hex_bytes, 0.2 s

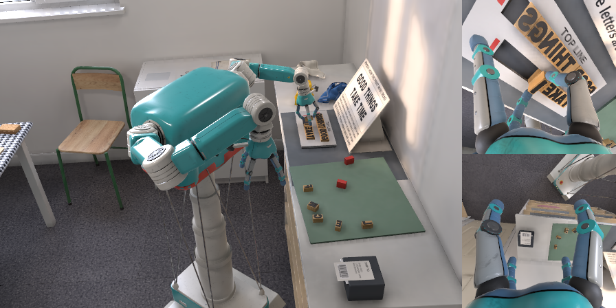R 25 849 1086, 0 100 0, 63 0 78, 126, tips 0 -73 123, 72 0 123, 0 72 123, -72 0 123. L 284 1221 1981, 18 98 -8, 98 -18 -2, 35, tips 0 23 123, 90 0 114, 0 -25 123, -89 0 113. Base. Camera 1288, -4 58 81, 100 8 0

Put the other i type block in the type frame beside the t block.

80080080080080080000080080080080080080080080080080080080089B7C582D800800800D70800800800800800800800800800800800800800800800
